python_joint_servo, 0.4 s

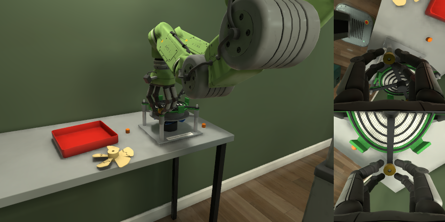R joints -14 34 11 66 123 144 95, 602 -66 957, 0 0 -100, 73 68 0, 22, tips 18 -19 147, 18 19 147, -18 19 146, -18 -19 147. L joints -13 -22 70 64 59 -147 -89, 454 111 958, 0 0 -100, 95 31 0, 22, tips 19 19 147, 18 -19 147, -18 -20 147, -18 19 147. Torso joints 783. Base. Camera -171 519 1205, 78 -54 -32, -56 -83 2
right.servo_j([-0.248, 0.592, 0.189, 1.153, 2.151, 2.506, 1.651])
right.gripper.move(0.022)
right.move_thumb(0.018, -0.019, 0.147)
right.move_index(0.018, 0.019, 0.147)
right.move_middle(-0.018, 0.019, 0.146)
right.move_ring(-0.018, -0.019, 0.147)
left.servo_j([-0.231, -0.389, 1.227, 1.123, 1.035, -2.566, -1.559])
left.gripper.move(0.022)
left.move_thumb(0.019, 0.019, 0.147)
left.move_index(0.018, -0.019, 0.147)
left.move_middle(-0.018, -0.020, 0.147)
left.move_ring(-0.018, 0.019, 0.147)
torso.move(0.783)
base.move(0.000, 0.000, 0.000)

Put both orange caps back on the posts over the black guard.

right.servo_j([-0.246, 0.573, 0.268, 1.148, 2.051, 2.630, 1.549])
right.gripper.move(0.024)
right.move_thumb(0.018, -0.022, 0.147)
right.move_index(0.018, 0.021, 0.147)
right.move_middle(-0.018, 0.022, 0.146)
right.move_ring(-0.018, -0.022, 0.147)
left.servo_j([-0.230, -0.411, 1.330, 1.072, 1.093, -2.637, -1.502])
left.gripper.move(0.025)
left.move_thumb(0.019, 0.022, 0.147)
left.move_index(0.018, -0.022, 0.147)
left.move_middle(-0.018, -0.022, 0.147)
left.move_ring(-0.018, 0.022, 0.147)
